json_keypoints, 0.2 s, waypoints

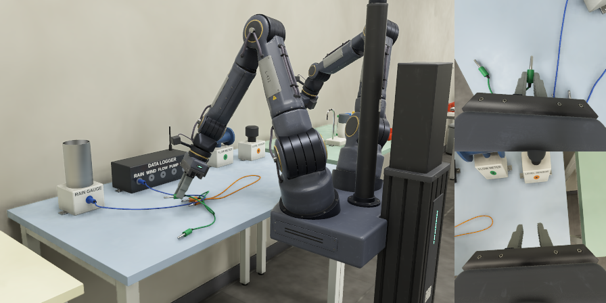R 467 -420 977, 47 0 -88, 0 -100 0, 30. L 430 280 838, 24 40 -88, 86 -52 0, 13. Base. Camera -494 1115 1259, 64 -73 -23, -75 -66 -1
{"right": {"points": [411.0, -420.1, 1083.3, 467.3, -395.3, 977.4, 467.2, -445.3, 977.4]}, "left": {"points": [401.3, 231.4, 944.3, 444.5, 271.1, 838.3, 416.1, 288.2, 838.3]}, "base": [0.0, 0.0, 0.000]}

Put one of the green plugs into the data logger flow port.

{"right": {"points": [410.6, -420.0, 1083.6, 467.1, -395.3, 977.6, 466.9, -445.3, 977.7]}, "left": {"points": [435.6, 193.1, 941.8, 482.9, 225.3, 835.7, 468.5, 239.9, 835.8]}, "base": [0.1, 0.0, 0.000]}
